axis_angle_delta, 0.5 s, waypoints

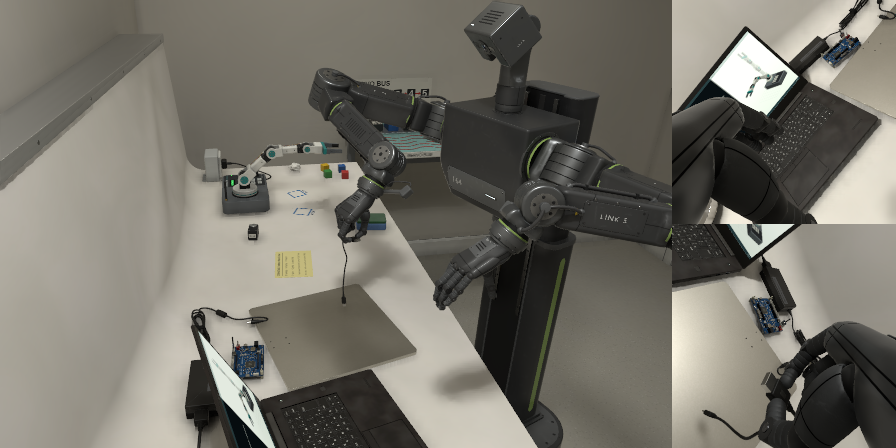R 440 -49 950, 1 -10 -100, 99 16 0, 5, tips 16 26 91, 16 50 92, 6 37 53, -9 36 47, -18 35 43. L 430 312 1006, 0 -1 -100, -94 34 0, 81, tips 13 10 103, 18 -89 104, 3 -90 105, -11 -90 102, -24 -88 86. Base. Camera 1019 881 1525, -45 -78 -44, -87 50 1

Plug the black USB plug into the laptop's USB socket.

right position: 0.1 0.2 0.1; rotation: 0.97 -0.23 0.00 0.6; gripper: 0.0; thumb: 0.0 0.7 -0.3; index: 0.1 -0.7 -0.4; middle: 0.0 0.0 0.0; ring: 0.0 0.0 0.0; little: 0.0 0.0 0.1
left position: 0.0 -0.1 0.0; rotation: 0.91 0.27 -0.31 0.1
base: 0.0 0.0 0.0
